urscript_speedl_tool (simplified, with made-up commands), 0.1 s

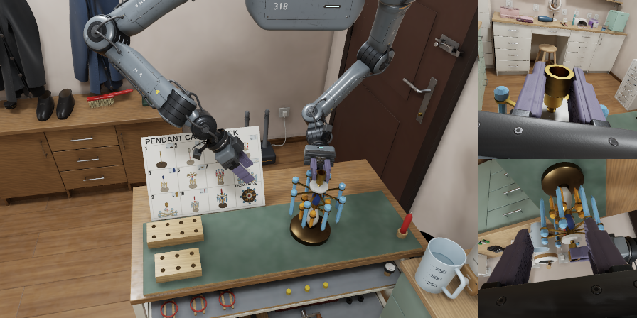R 37 717 837, 62 79 1, -2 0 100, 60. L 263 749 857, -11 1 -99, -99 1 12, 29. Base. Camera 1016, 1 63 78, 100 -2 0

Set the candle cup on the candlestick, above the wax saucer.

right: speedl(in_tool([0.000, 0.000, 0.000, 0.00, 0.00, 0.00]), a=5)
right: rq_move(92)
left: speedl(in_tool([-0.011, -0.005, -0.006, 0.00, 0.00, 0.00]), a=5)
left: rq_move(200)
set_base([0.000, 0.000, 0.00])
